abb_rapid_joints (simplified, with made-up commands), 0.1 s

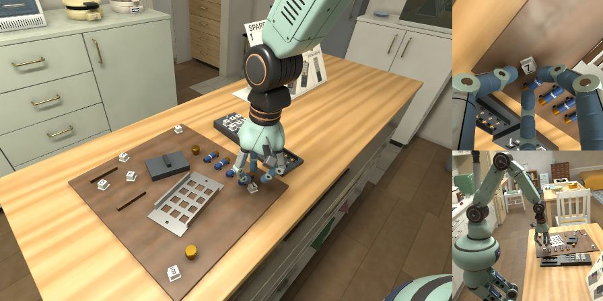R joints 8 23 123 3 26 -28, 380 -58 61, 0 0 -100, 96 29 0, 27, tips 0 -22 147, 18 11 146, -18 11 146. Torso joints 262. Base. Camera 148 299 467, 52 -57 -63, -72 -70 4
MoveAbsJ [8.2,22.8,122.6,2.8,26.0,-27.6], v10, fine, tool0;
g_MoveTo 27.0;
Set_thumb [0.0,-21.7,146.5];
Set_index [18.4,11.0,146.4];
Set_middle [-18.4,11.0,146.1];
Set_torso [261.9];
Set_base [0.0,0.0,0.0];

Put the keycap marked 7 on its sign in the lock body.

MoveAbsJ [8.2,23.4,122.5,3.1,25.7,-27.9], v50, fine, tool0;
Set_thumb [0.0,-21.3,146.4];
Set_index [18.4,11.1,146.4];
Set_middle [-17.9,10.6,146.1];
